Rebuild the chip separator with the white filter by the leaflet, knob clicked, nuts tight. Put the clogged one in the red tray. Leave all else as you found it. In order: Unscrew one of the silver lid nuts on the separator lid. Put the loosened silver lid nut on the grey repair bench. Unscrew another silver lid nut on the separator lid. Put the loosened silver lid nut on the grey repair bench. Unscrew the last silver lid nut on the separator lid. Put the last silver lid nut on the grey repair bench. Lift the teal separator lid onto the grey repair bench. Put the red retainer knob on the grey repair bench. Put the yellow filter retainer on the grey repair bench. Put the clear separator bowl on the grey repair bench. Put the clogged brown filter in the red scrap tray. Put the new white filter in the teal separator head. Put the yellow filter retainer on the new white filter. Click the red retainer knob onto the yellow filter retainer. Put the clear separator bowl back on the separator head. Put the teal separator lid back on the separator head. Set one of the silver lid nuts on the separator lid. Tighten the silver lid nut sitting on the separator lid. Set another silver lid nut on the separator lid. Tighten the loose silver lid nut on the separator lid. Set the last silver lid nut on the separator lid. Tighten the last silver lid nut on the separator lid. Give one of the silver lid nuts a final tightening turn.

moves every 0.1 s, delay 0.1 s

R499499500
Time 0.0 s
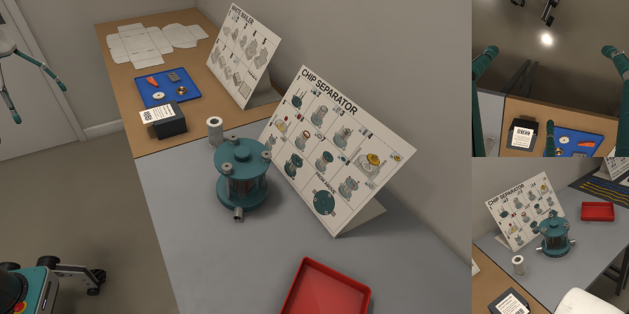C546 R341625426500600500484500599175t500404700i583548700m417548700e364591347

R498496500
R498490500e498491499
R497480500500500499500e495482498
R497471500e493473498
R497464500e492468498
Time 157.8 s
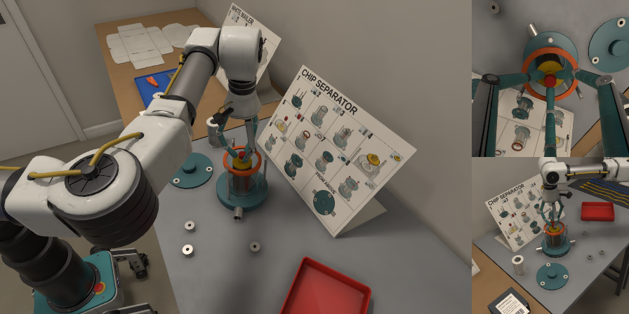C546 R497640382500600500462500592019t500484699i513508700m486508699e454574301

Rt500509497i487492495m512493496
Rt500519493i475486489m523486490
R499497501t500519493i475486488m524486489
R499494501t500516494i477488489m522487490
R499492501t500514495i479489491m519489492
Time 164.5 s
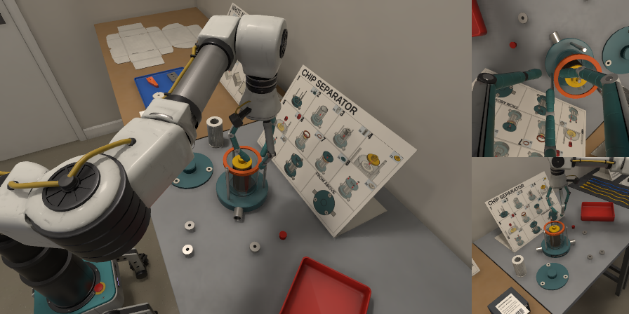C546 R503631374501600499462501593033t500477699i520512699m479511700e453571299

R481505525
hold
hold
hold
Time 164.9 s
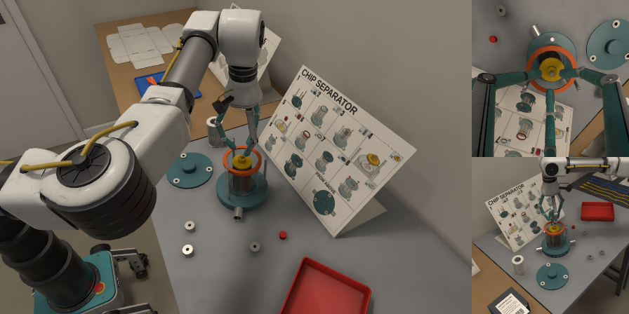C546 R497632382500600499462501593033t500477699i520512699m479511700e454571302

hold
R498508501
R498516501
R498523501
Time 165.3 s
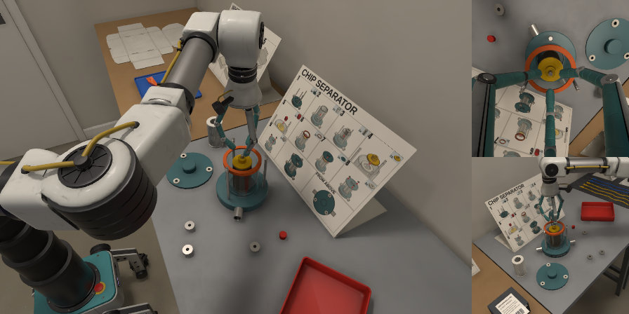C546 R497634382500600500462500593033t500477699i520512699m479511700e454572302

R498523501
R498520500
R498516500
R499510500
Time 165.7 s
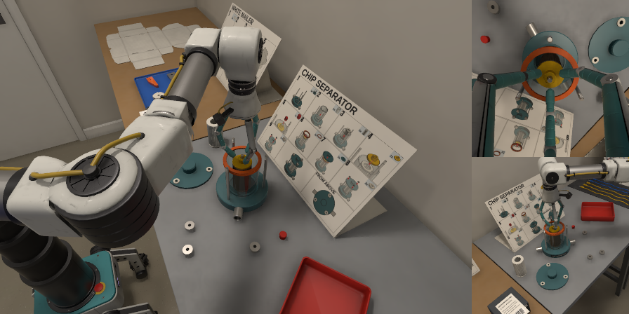C546 R497641382500600500462500592033t500477699i520512699m479511700e454575301

hold
hold
hold
hold
Rt500502500i498499500m503499500
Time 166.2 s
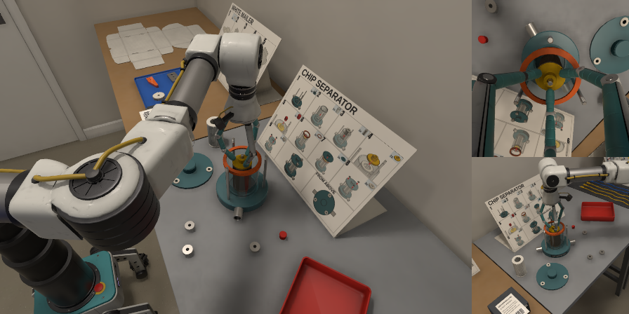C546 R497643382500600500462500593033t500477699i520512699m479511700e454576301

Rt500504500i497497500m505498500
Rt500504500i497497500m505498500
Rt500504500i497498500m505497500
Rt500504500i496498500
Rt500510497i487493496m513492495
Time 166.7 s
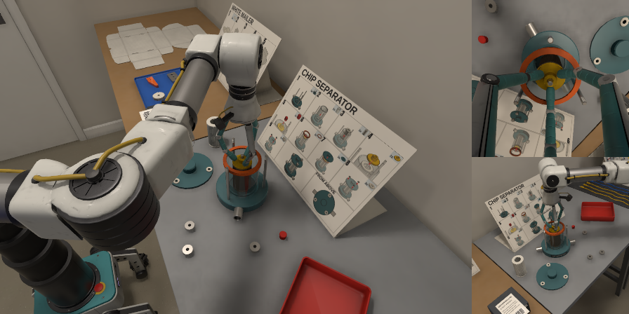C546 R497643382500600500462500593022t500482699i516509699m486509700e454576301

Rt500522492i473485488m527484487
Rt500517493i478487490m523487489
R498498501t500515495i481488492m520488492
R498495501t500514495m519489492
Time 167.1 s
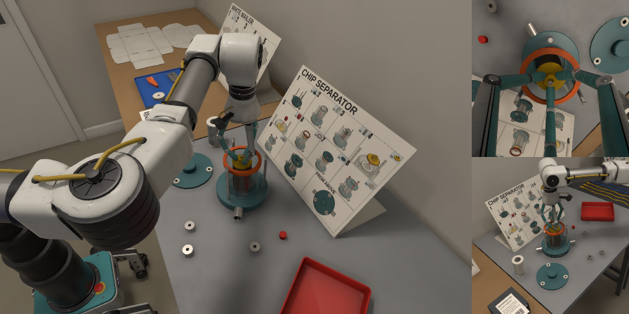C546 R497643382500600500462500593016t500486698i513508699m488507699e454576301

R498491501i480488492m520488492
R498484501
R498478500
R498470500
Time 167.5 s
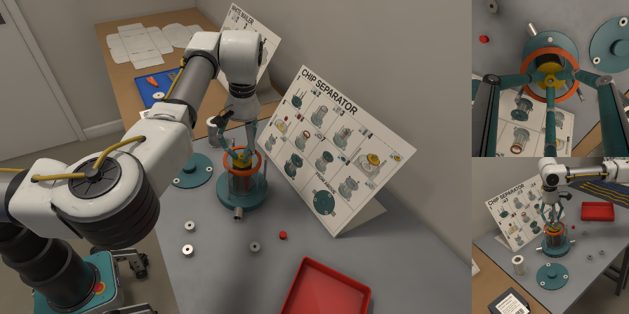C546 R497640382500600500462500593016t500486698i513508699m488507699e454575301

R498465501
R498471501e499487502
Ri481488492m519489492e499490501
hold
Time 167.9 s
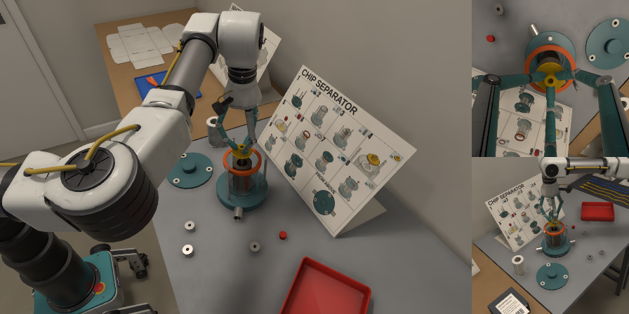C546 R497631382500600500462500593016t500486698i513508699m488507699e454571302

hold
hold
hold
R483496496
R467494491t500515495i480487491m520487491
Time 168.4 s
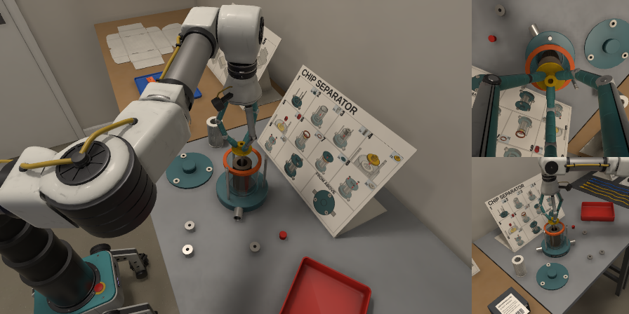C546 R497631382500600500462500593016t500486698i513508699m488507699e454570302

R448494486
R436496483t500516495i478486491m521487491
R430502481
R430510481t500518494i475485489m524485489e492505464
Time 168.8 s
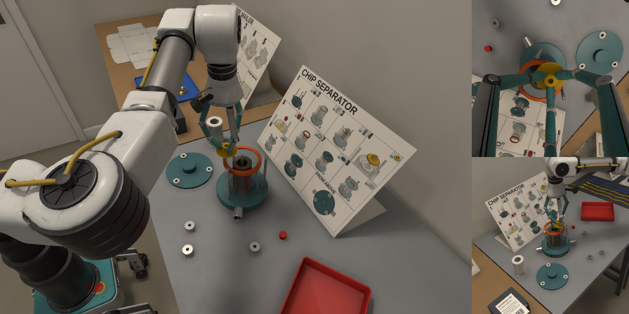C546 R482629378501600500462500593016t500486698i513508699m488507699e452571291

R437526483t500519493i475485488e492509467
R446542486t500518494i476485489
R457555489t500517494i477486489m522487490
R464563491
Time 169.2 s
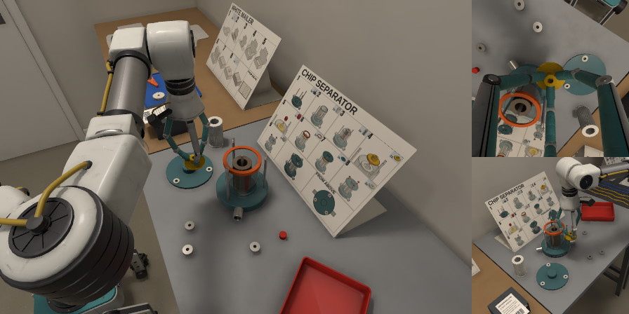C546 R463638373501600500462501593015t500485698i513507699m489507699e450575282

R470566493i478486490m521487491
R473567494
R478561495e496530490
R483554496e497525494
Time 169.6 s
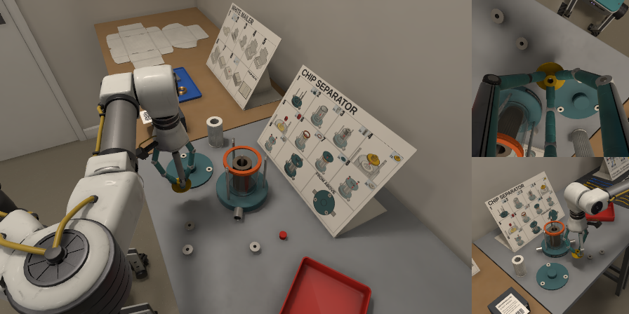C546 R454659370500600499462501593016t500485698i513507699m488507699e449585279

R489543498
R493532499
R496523500
R498515500
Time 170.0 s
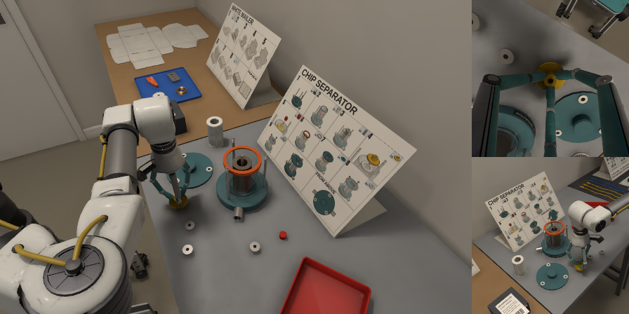C546 R451673369500600499462501593016t500485698i513507699m488507699e448591279

R499509501
hold
hold
hold
